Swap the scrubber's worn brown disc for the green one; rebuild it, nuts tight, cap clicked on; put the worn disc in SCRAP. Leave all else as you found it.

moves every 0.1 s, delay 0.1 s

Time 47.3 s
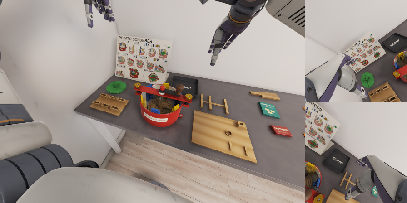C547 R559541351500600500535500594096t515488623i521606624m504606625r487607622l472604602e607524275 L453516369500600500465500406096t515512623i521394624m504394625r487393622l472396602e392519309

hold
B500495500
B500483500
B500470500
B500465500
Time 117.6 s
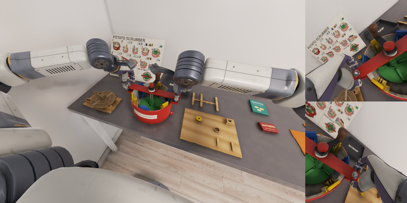C547 R529582337500600500534500594034t515522624i524572625m506572625r490543555l478542551e599539285 L468582359500600500466500406035t515477624i523428625m506428625r490457555l478458551e382537306

Rt500497500i500501500r500499502l500499501 L500500500t500503500i500499500m500499500r500501501l500500501
Rt500498500l501497503 Lr500502504l500502504
R500498500t500496500i500503500m500503500r500499505l500499504 L500498501t500504500i501498500m500498500l500501503
R500487500r500499504l501499503e500490498 L500487501i501497500r500502506l500501504
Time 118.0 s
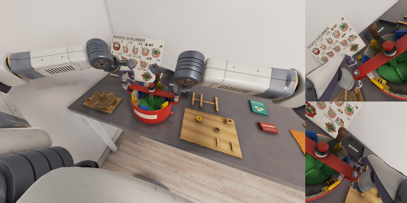C547 R529582337500600500534500594040t515519624i524574625m506575625r490542557l478540552e599539286 L468582359500600500466500406040t514480624i523426625m506425625r490458557l478458552e382538306

R502476499500499500500r500499507l501500506 L499475502500502500500r500500504e502491499
R511474496500498500500 L497473510500511500500m500499500r500500503l501502504e498493496
R522480492500495500500r500499504 L494479520500523500500t501501500r500500502
R535492489500493500500 L492489530500534500500r500500502l501501503
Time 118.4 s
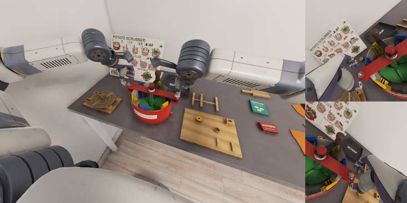C547 R530575337500600500533500595045t515517624i524577625m506577625r490541564l479539558e600534284 L468575360500600500462500408045t514483624i524423625m506423625r490459563l478460556e382535305

R544502487500491500500l500500501 L492497536500539500500r500500502
R545516486500490500500 L497508537500539500500r500500502
R541527486500491500500 L504517536501536500500l500500501
R535540486499492500500e534525464 L513528535501533500500
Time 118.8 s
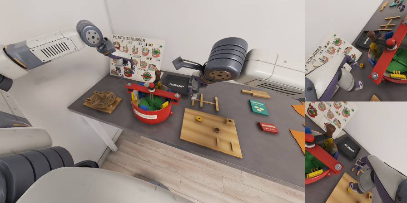C547 R547576331500600501520499598046t515516624i524577625m506577625r490540566l479539560e619540268 L466574374500600499420499440046t515484624i524423625m506423625r490459565l479461559e385537310

R531546488499493500500 L521536534501530500500
R526548490500493500500 L525543533501529500500e540507536
R522545492500494500500 L526544532501528500500e545513536
R515539494500496500500 L523542529501526500500
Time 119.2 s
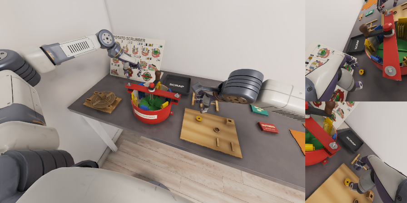C547 R557591327500600500512500599046t515516624i524577625m506577625r490540566l479539560e626548259 L472586386500600499404500472046t515484624i524423625m506423625r490459566l478461560e396539320

R508531497 L520540524500523500500
R502518499 L513535516501514500500
R500508500 L506529508501506500500
L501518503
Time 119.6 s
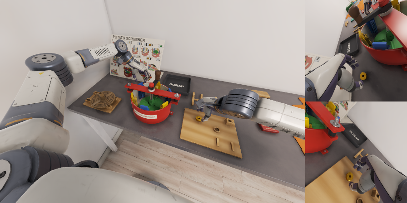C547 R561604325500600500508500600046t515516624i524577625m506577625r490540566l479539560e629555253 L481603395500600499400500502046t515484624i524423625m506423625r490459566l478461560e413548331

hold
hold
hold
R500510501t501502500m500499500 L501510500t500498500i500501500m500501500
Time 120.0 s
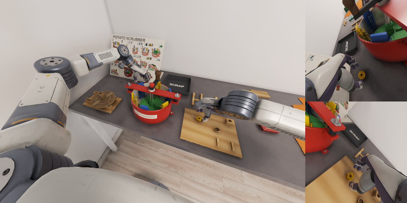C547 R561604325500600500508500600046t515516624i524577625m506577625r490540566l479539560e629555254 L481606396500600500400500503046t515484624i524423625m506423625r490459566l478461560e414549332

R499519501t501507499i500497500m500496499r500501499l500500499 L501520500t500493500i499503500m500503500r500500499l501500499
R499523501t500505500i500496500m500495500r500500501l500499500 L501524500t500495500i500505500m500505500r500501500l501500500e503509502
R500518501t500509500i500490500m500490500l501500500 L501519501t500491500i500510500m500510500e502504501
R500511500t500509500i500489500m500490500l500500501 L500510501t500496500i500506500m501505500
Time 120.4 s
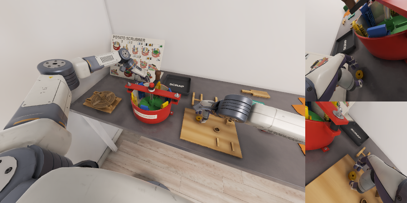C547 R561611325500600500508500600037t515522624i524574625m506573625r491540566l479539559e629559254 L481613396500600500400500503037t515479624i524426625m506427625r490460565l479461559e415552332

Rt500503500i500499500m500499500r499500500l500501500 Lt500495499i500502499m500502499l500500499
Rt501507498i499499499m500499498r500500498l500500498 L500500500t501489498i499504499m500504498r500500497l500500498
R500501500t501513496i499496498m500496497r500500497 Lt501483495i499507498m500508497l500500497
Rt501513496m500493497r500500497l501500497 Lt501485496r500500497
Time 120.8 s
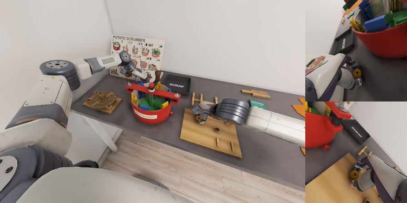C547 R561612325500600500508500600027t516527624i523569625m506569625r490540565l479539559e629560254 L481614396500600500400500503026t516473624i523431625m506432624r490460564l479461558e415552333

R500498500t500512497i499492499m500492498r500500497 L500498500i499508498r500500497l501499497
R500486500r500500497l501501497 L499487499r500500497
R499473500500499500500r500500497e501482501 L499473499r500500497l501499498
R496458501500494500500t501513497r500500497l500500498 L495459495500495500500r500500497l500500498
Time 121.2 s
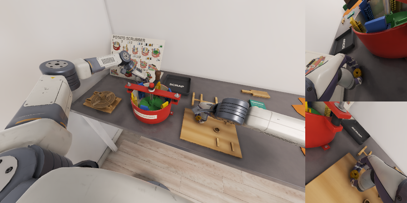C547 R561611325500600500508500600025t515528623i523568625m506568624r490540562l479539556e629559254 L481613396500600500400500503025t516472624i523432625m506432624r490460561l479460555e415551332

R491450503500487500500t501514497r500500497l500500498 L491452489500489500500
R484446506500475500500 L484450481500479500500r500499498l500500498e460473476
R478448508500465500500r500501498l500501498 L479453475500471500500e453471467
R474449509500460501500 L476456471500466499500
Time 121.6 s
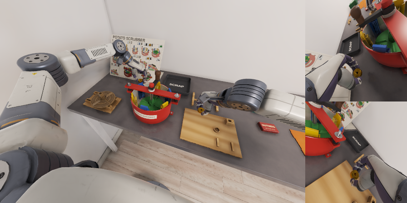C547 R557591327500600500485500599025t515528624i523568625m506567625r491540558l479540553e628547255 L477594391499600500401499484025t516472624i523432625m506432624r491460558l479460553e401540324

R472452510500459501500 L476457470500465499500r499499499l500499499
R471462510500459500500t501514496r499501499l500501499 L478458470499466500500
R471473511500459500500 L480461470499466500500
R470485511500458500500 L487472472499465500500t500486496r500499499l500499499
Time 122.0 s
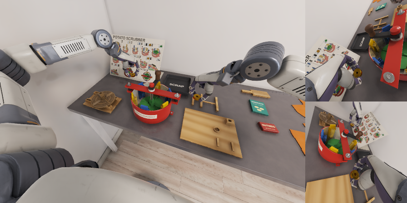C547 R548575331500600500441500581025t515528624i523568625m506567625r490541557l479541552e625543261 L469579381500600501416500446025t516472624i523432625m506432624r490459557l479459552e389535313

R469492511500457501500r500501499 L494483474499464500500
R467497512500456500500e466508539 L500491474499460500500e497490493
R468500512501458500500e462506538 L504496474499457500500e504485500
R476505508501470500500 L507499473500456500500e512480507
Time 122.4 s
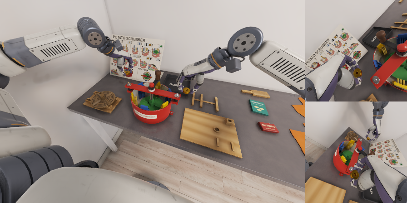C547 R535570335500600499407500536025t515528624i523568625m506567625r490542556l478542551e614546274 L465571370500600500451500413025t515472624i523432625m506432624r490458556l478458551e383533306

R486510504501483501500 L508501474500457500500e519478513
R495509502500493500500 L507505479500467500500e519482513
L505510487500480500500e513489509
L502509494499491500500e506496505
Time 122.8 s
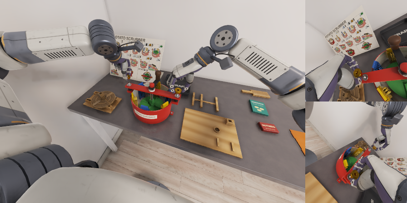C547 R528573337500600500400500507025t515528624i523568625m506567625r490542556l478542551e606549282 L467571361500600500503500400025t515472624i523432625m506432624r490458556l478458551e388526309

L499505499499497500500
L500501500
hold
hold
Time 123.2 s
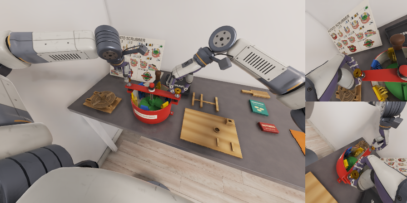C547 R528573337500600500400500507025t515528624i523568625m506567625r490542556l478542551e605549282 L468573359500600500511500401025t515472624i523432625m506432624r490458556l478458551e390525310

hold
hold
R500500500 L500501499
R501502500 L500502498
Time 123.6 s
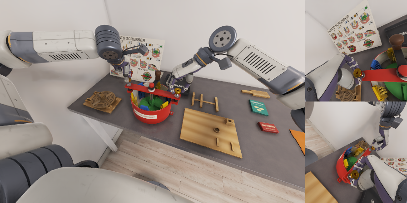C547 R528573337500600500400500507025t515528624i523568625m506567625r490542556l478542551e605549282 L468573359500600500511500401025t515472624i523432625m506432624r490458556l478458551e390525311

R501504500 L500503498
R501505500 L500504499
R500505500 L500505500
R500505500 L500506500
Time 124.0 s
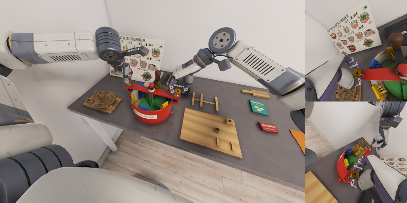C547 R529575338500600500400500507025t515528624i523568625m506567625r490542556l478542551e606549282 L468575359500600500511500401025t515472624i523432625m506432624r490458556l478458551e390526311

R500505499 L500505500
R500505500 L500505500
hold
hold
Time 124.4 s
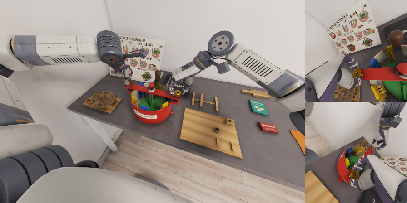C547 R529577337500600500400500507025t515528624i523568625m506567625r490542556l478542551e606551282 L468577359500600500511500401025t515472624i523432625m507432624r490458556l478458551e390526311

hold
R499501500
hold
R500501500500511500500 L500501500500511500500
R500501500500531500500i500493498m500494499r500501499 L500501500500532500500
R499501500500536500500t500508498i500496499m500497499r500501500e518487484 L499500500500536500500t501492498i500504499m500504499r500499500
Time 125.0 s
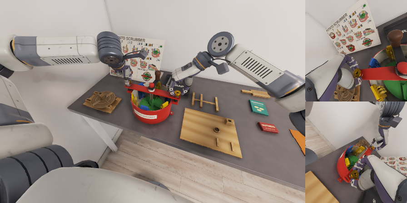C547 R529577337500600500401500511025t515528624i523568625m506567625r490542556l478542551e606551281 L468577359500600500507500400025t515472624i523432625m506432624r490458556l478458551e389527310

R497501500500517501500t500501500i499500500m500499500r500499500 L500500502500517500500t500499500i500501500m500501500r500499500e489507491
R496501501500494501500t501498500i499503500m500502500r500499500 L501501505500494500500t500502500i500498500m500498500r500501500
R495501501500482500500t501497500i500505500m500504500 L501501507500483500500t499504500i500496500m500496500r500501500
R493501501500479500500t501495500i500506500m500507500r500500502l500499501 L499501508500480500500t500503500m500495500
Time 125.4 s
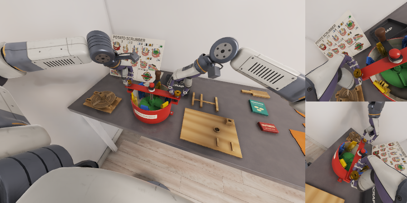C547 R528577338500600500407500536028t514525624i523568625m506568625r490541556l478542551e610548278 L468577359500600500482500402028t515475624i524432625m506432625r490458556l478458551e385531307

R491500499500479500500t501496500m500505500r500499502 L496500508500479500500i500498500m500497500
R490500496500482500500t500497500r500499506l500498505 L494500509500482500500
R490501494r500499504l500499504 L492501509t502495499
R489501493t500504499i501501500 L490501511501496500500t502492499
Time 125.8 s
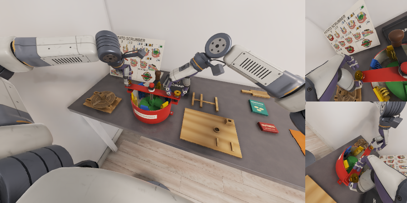C547 R525577337500600500400500509045t515514625i523574625m506574625r490540560l478540554e604550283 L467577362500600499509499400042t514485625i524428625m506427625r490458556l478458551e389528311

R487501494t501506499r500500502l501500502 L489501512t501488498
R485500497t501509499r500500502 L492501515t501485498
R485500503t500511499r500500502 L497501517t502482498
R487500508t498513499r500500502l500500502 L504501517t505482498e508493505
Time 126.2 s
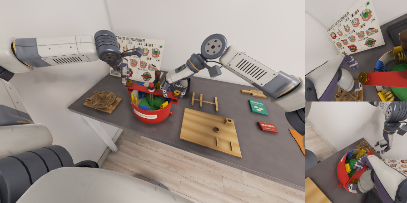C546 R522577335500600500400500508048t517511624i524574625m506574625r490540563l479539557e604551284 L464577365500600500511500401044t511486624i524428625m506427625r490458556l478458551e388529311

R491501514t495512499r500500502 L511500513t508485498
R497501517t492509499r500500502 L516500508t508492499
R503501517t490503500l500500501 L517501503t507498500
R508502514t491497500e498498501 L514501498t504502501
